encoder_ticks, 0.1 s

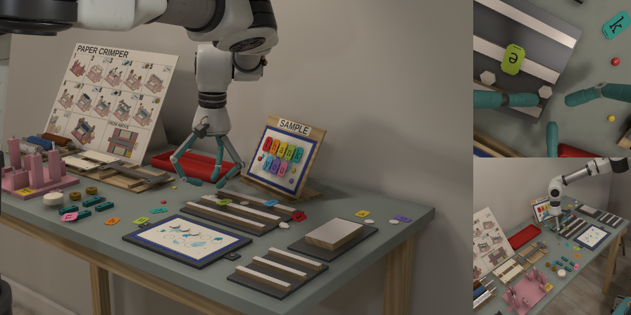R joints 83 -3 -116 43 -74 64 136, 618 124 10, 2 6 -100, 3 100 6, 36, tips 0 -25 166, 21 12 166, -21 12 166. Torso joints 453. Base. Camera -344 -830 510, 71 64 -29, 67 -74 0
2992,2013,731,2539,1203,2778,3599,36,0,-25,166,21,12,166,-21,12,166,453,0,0,2048

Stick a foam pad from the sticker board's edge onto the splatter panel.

2996,1966,708,2488,1197,2843,3554,39,0,-26,167,23,12,167,-22,13,167,453,0,0,2048
